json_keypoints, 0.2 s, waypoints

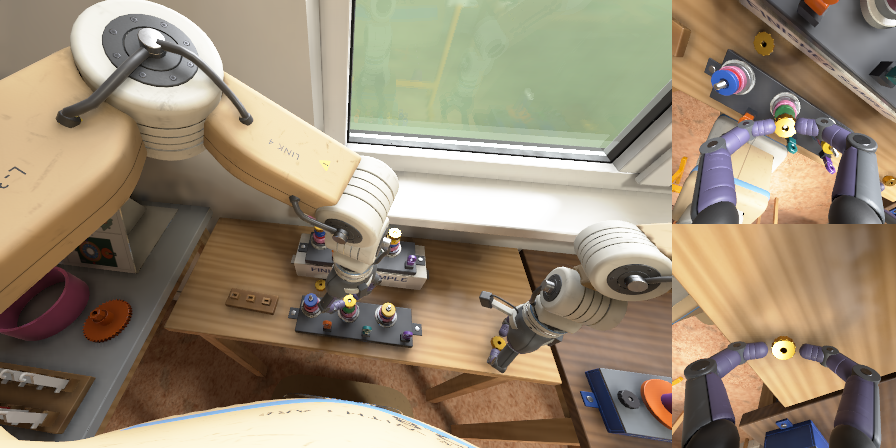R 280 -297 4, -1 0 -100, 86 -51 0, 33, tips 0 -25 130, 0 24 130. L 305 11 67, 0 1 -100, 58 -81 -1, 19, tips 0 19 130, 0 -16 131. Base. Camera 99 9 585, 61 8 -79, 12 -99 0
{"right": {"points": [280.3, -296.9, 124.1, 257.0, -283.6, 4.2, 302.4, -310.4, 4.0], "thumb": [0.0, -25.2, 129.6], "index": [0.0, 24.1, 130.3]}, "left": {"points": [304.6, 9.2, 187.0, 316.0, -5.1, 66.8, 293.3, 26.5, 67.2], "thumb": [0.0, 19.1, 130.1], "index": [0.0, -16.3, 131.1]}, "base": [0.0, 0.0, 0.000]}

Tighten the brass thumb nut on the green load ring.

{"right": {"points": [279.8, -297.4, 123.8, 256.4, -283.9, 4.0, 302.0, -310.9, 3.7], "thumb": [0.0, -26.0, 129.6], "index": [0.0, 24.2, 130.2]}, "left": {"points": [303.2, 4.4, 186.7, 307.5, -6.6, 66.7, 299.5, 16.3, 66.7], "thumb": [0.0, 0.4, 117.6], "index": [0.0, 14.7, 109.2]}, "base": [-0.2, 0.0, 0.000]}
